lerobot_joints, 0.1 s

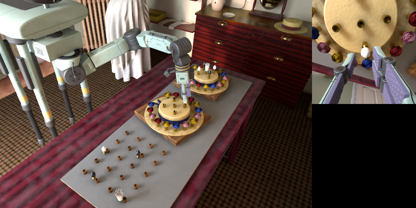R joints -66 107 78 86 -99 -96 -45, 769 209 974, 16 7 -99, -39 92 0, 31. Torso joints 601. Base. Camera 1152 -604 1639, -44 64 -63, 82 57 1
{"j1.pos": -66.2, "j2.pos": 106.6, "j3.pos": 78.3, "j4.pos": 86.0, "j5.pos": -99.0, "j6.pos": -95.6, "j7.pos": -45.2, "grip.pos": 25, "t1.pos": 601.3, "forward.pos": 0.0, "left.pos": 0.0, "turn_left.pos": 0.0}

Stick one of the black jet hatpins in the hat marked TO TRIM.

{"j1.pos": -64.6, "j2.pos": 108.5, "j3.pos": 77.2, "j4.pos": 88.0, "j5.pos": -100.9, "j6.pos": -96.5, "j7.pos": -49.3, "grip.pos": 25, "t1.pos": 600.4, "forward.pos": -0.1, "left.pos": -0.1, "turn_left.pos": 0.0}
